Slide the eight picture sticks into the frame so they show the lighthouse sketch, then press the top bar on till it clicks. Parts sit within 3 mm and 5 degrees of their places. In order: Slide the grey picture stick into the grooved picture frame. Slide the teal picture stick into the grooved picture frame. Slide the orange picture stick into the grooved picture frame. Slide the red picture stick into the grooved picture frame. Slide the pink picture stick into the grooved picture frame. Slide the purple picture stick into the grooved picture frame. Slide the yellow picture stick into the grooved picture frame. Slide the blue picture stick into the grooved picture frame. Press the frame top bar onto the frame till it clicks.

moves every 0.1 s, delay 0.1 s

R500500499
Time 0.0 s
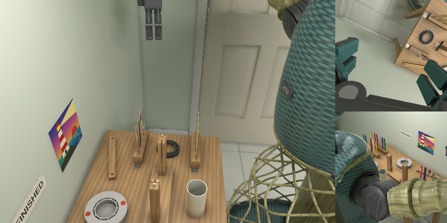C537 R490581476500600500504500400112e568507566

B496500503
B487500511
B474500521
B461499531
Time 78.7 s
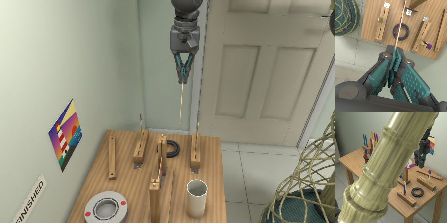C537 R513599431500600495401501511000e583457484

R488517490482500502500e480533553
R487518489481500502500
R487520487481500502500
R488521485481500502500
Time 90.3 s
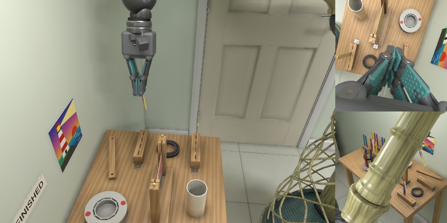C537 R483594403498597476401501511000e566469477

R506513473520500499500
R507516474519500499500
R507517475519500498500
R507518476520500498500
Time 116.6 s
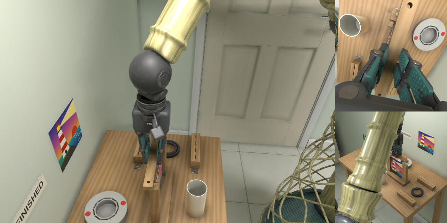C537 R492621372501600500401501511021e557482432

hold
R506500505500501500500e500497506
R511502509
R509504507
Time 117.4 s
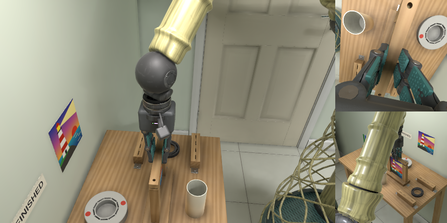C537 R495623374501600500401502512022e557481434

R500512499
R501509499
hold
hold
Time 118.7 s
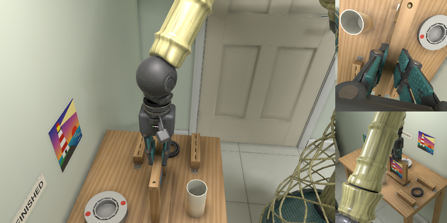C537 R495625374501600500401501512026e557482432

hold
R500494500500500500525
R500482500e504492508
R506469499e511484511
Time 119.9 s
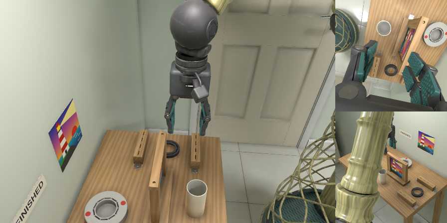C537 R512597372501600499401501512061e576462439

hold
hold
hold
hold
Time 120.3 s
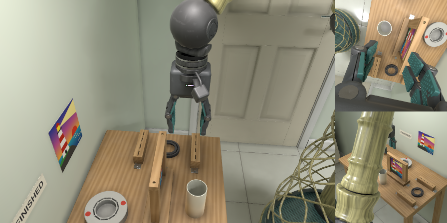C537 R513597372501600500401501512061e576462440

hold
hold
hold
hold
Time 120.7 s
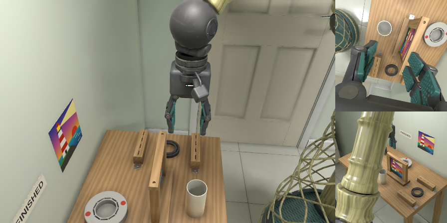C537 R512597372501600500401501512061e575462440

hold
hold
hold
hold
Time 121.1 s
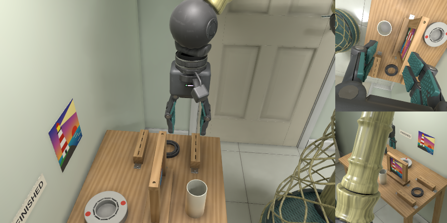C537 R512597372501600500401501512061e575462440

done
